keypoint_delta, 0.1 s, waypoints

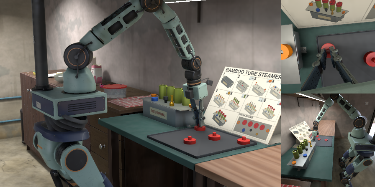R 263 457 1846, 16 98 14, 65 0 -76, 14. Base. Camera 1283, 0 17 98, 100 1 0

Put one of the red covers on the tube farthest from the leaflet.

R494423512504500497498500504 B500500500
